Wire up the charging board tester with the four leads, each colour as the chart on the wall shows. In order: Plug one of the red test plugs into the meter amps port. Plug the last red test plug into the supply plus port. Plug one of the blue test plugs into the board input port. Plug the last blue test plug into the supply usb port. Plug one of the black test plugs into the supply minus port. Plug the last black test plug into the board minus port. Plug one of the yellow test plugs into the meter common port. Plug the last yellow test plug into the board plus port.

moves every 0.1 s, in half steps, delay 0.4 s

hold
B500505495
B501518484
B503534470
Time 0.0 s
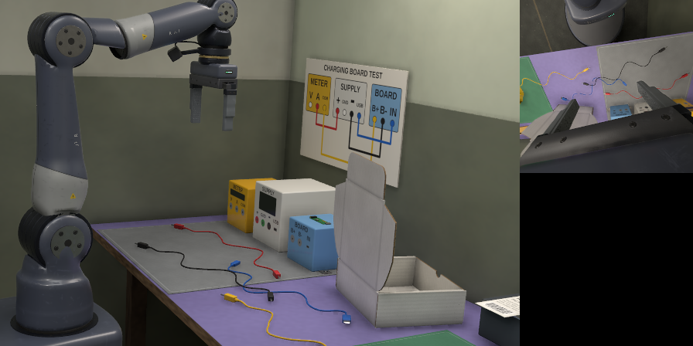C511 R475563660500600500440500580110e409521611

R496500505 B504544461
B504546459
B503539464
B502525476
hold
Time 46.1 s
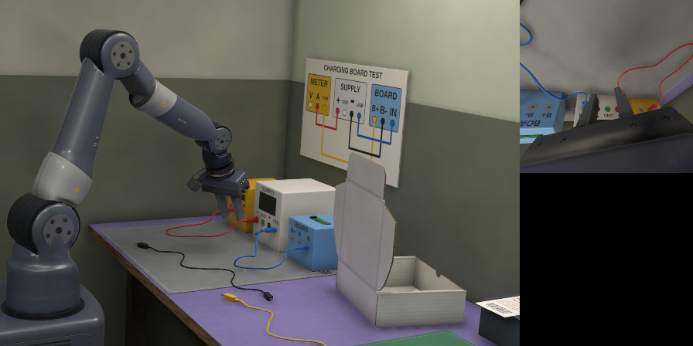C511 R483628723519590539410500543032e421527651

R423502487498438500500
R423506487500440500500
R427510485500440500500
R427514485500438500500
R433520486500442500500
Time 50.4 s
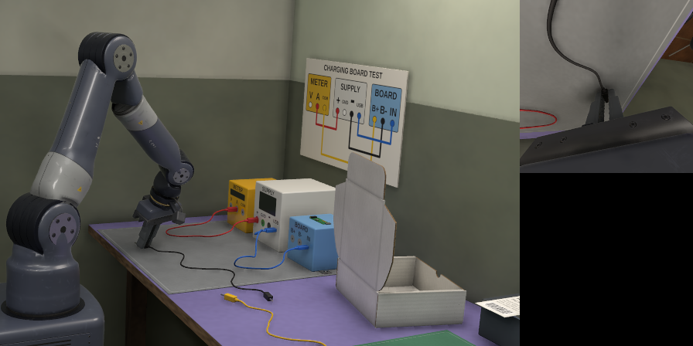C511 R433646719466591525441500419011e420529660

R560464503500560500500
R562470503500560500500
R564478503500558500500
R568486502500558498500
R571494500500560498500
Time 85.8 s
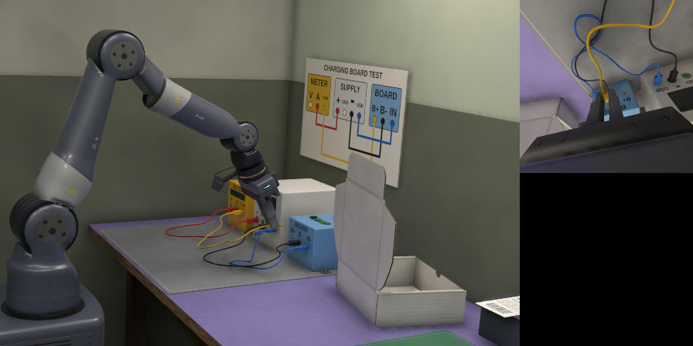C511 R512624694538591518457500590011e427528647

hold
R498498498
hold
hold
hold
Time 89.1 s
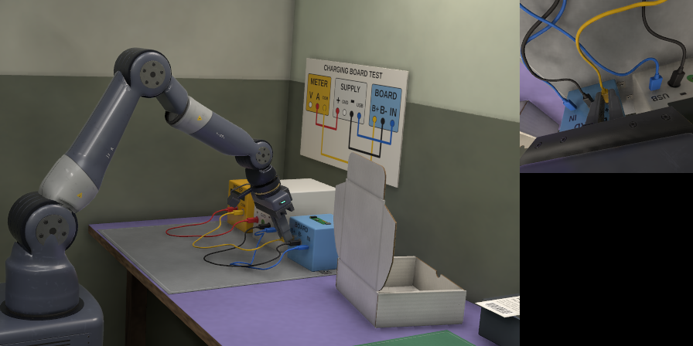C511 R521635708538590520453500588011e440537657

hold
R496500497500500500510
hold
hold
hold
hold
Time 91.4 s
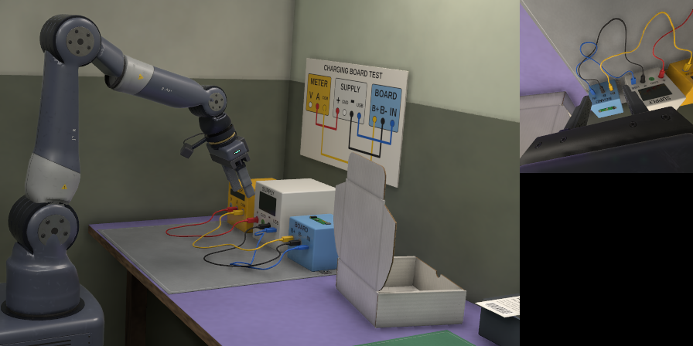C511 R492604693539590520453500588060e405521635

hold
hold
hold
hold
hold
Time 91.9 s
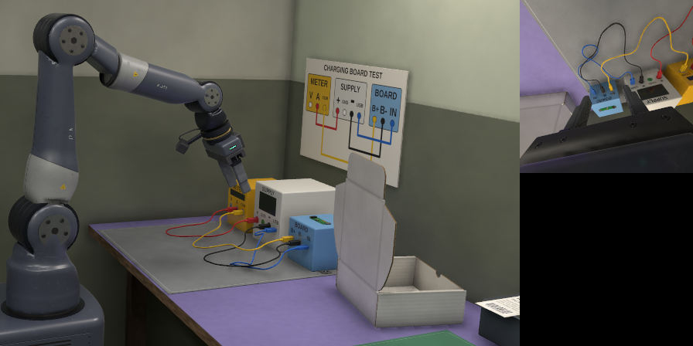C511 R491603693539590520453500588060e404521635

hold
hold
hold
hold
hold
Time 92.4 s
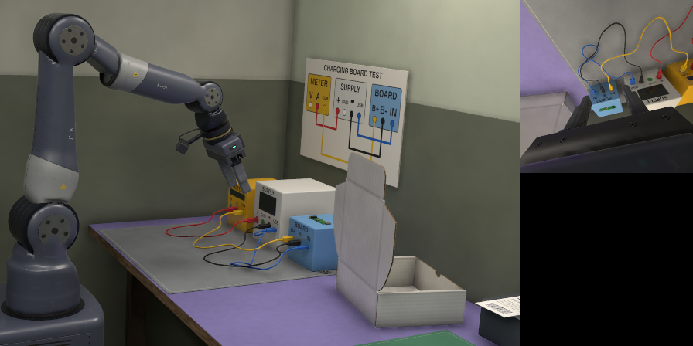C511 R491603693539590520453500588060e404521635

done
